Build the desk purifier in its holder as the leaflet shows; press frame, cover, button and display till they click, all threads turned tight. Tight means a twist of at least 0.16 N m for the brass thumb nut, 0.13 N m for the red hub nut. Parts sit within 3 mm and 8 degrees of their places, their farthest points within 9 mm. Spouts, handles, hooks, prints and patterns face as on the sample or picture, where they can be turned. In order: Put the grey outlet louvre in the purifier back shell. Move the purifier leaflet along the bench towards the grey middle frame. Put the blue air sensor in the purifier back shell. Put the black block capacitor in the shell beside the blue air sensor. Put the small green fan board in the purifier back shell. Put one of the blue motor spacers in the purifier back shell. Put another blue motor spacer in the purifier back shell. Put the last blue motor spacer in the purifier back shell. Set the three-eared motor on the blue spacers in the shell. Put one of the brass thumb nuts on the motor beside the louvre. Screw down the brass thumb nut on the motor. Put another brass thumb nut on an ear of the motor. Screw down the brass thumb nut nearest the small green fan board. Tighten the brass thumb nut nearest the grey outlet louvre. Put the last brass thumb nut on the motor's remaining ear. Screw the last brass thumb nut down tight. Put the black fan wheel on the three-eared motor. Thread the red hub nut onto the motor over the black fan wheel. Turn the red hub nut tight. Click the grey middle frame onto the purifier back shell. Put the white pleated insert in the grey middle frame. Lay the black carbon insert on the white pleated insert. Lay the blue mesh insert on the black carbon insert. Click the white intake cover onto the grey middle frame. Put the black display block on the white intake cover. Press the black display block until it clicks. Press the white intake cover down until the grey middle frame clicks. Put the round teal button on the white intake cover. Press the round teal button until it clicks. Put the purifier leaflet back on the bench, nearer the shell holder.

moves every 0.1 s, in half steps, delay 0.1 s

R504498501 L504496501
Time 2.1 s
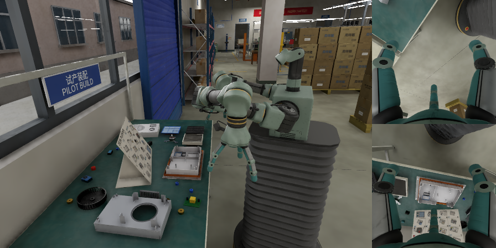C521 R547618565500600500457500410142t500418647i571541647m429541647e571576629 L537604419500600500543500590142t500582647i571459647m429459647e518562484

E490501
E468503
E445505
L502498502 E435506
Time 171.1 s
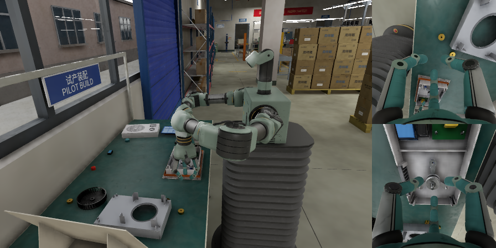C521 R494656547498600500579501439049t500467647i528516646m472517647e511598616 L494639459501600498419499442032t500524646i521488646m479488646e531571401

R565440633500518498500 L406596552496530502500
R567442637500518498500 L415592547496528502500
R567442637500520498500 L438580534498522502500
R567442637500518498500 L462566521
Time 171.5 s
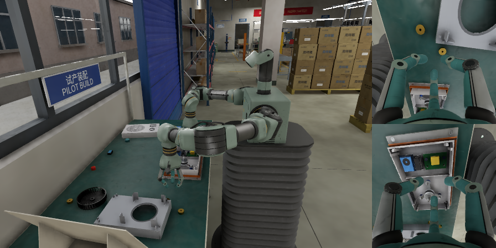C521 R503647568499600500573501431049t500467647i528516646m472517647e521593636 L478655467500600495410498456032t500524646i521488646m479488646e516576414

R567442637500518498500 L483550510
R567442635500518500500 L497538504
R567442635500518500500 L500522500
R565442635502518498500 L502510500
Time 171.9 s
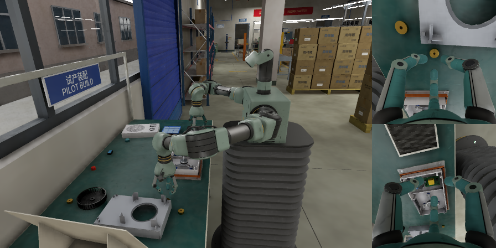C521 R514638590499600499565500424049t500467647i528516646m472517647e540587655 L473666470499600495408498461032t500524646i521488646m479488646e511582418

R563444633502518498500
R560448626502518498500
R551456604500516498500
R540466578
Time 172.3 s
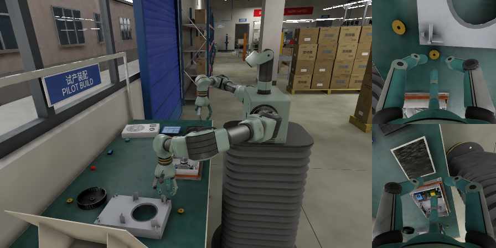C521 R523630610499600500558500419049t500467647i528516646m472517647e565583668 L473667470499600495408497461032t500524646i521488646m479488646e511583418

R524478545500506500500
R513488521
hold
hold
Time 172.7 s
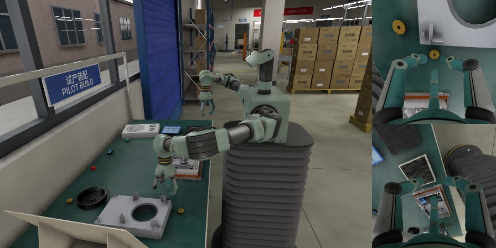C521 R529625623499600499553500415049t500467647i528516646m472517647e577583672 L473667470499600495408497461032t500524646i521488646m479488646e511583418

hold
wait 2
R502498498
R501498496
hold
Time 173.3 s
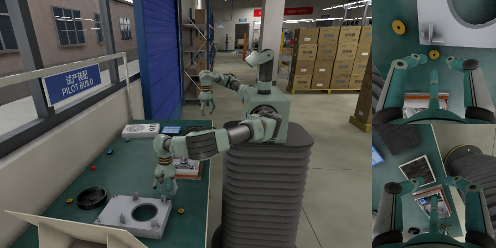C521 R529625623499600500553500415049t500467647i528516646m472517647e577583672 L473667470499600495408497461032t500524646i521488646m479488646e511583418

hold
hold
hold
L501516496
L499536494
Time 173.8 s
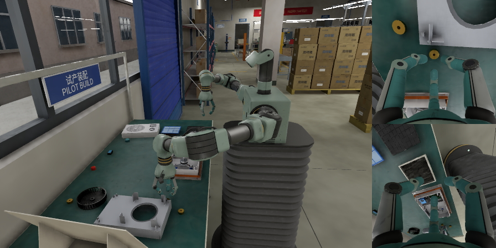C521 R529625622499600500553500415049t500467647i528516646m472517647e577583672 L473667470499600495408497461032t500524646i521488646m479488646e511583418

L499552492
L499552494
L501538496
hold
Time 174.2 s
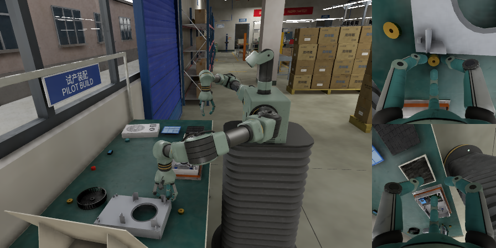C521 R529625622499600500553500415049t500467647i528516646m472517647e577583672 L472675469499600495408497461032t500524646i521488646m479488646e510587419

hold
Lt500497500i497502500m503502500
Lt500496500i496502500m504502500
Li496502500m504502500
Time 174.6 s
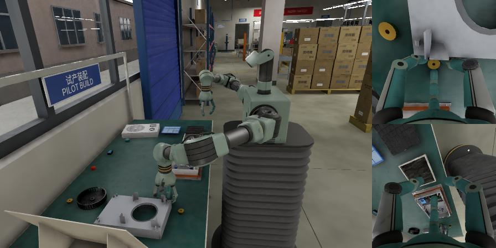C521 R529625622499600500553500415049t500467647i528516646m472517647e577583672 L472677469499600495408497461031t500524646i520488646m480488646e510588419

Lt500496500i496502500m504502500
Lt500496501i496503500m504502500
Li500501500m501500500
Lt500499499i497502498m503502498
